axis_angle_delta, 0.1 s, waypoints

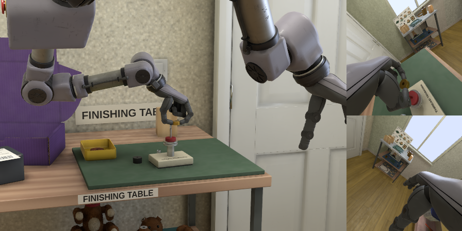R 487 -386 271, 0 0 -100, 100 0 0, 96, tips 15 -12 123, 26 105 124, 5 106 125, -16 106 122, -40 102 103. L 412 379 142, 3 0 -100, -100 -9 -3, 10, tips 15 -27 109, 22 -60 110, 5 -44 66, -11 -40 59, -27 -38 54. Base. Camera -78 -1260 524, 27 94 -20, 96 -28 0

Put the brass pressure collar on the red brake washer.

right position: 0.0 0.0 0.1; rotation: -0.97 -0.03 -0.23 0.1
left position: -1.5 1.3 0.6; rotation: -0.11 0.99 -0.08 0.6; gripper: 0.0; thumb: 0.1 -0.3 -0.1; index: 0.0 0.6 -0.3; middle: 0.0 -0.1 -0.2; ring: 0.0 0.0 0.0; little: 0.0 -0.1 -0.1
base: 0.0 0.0 0.0
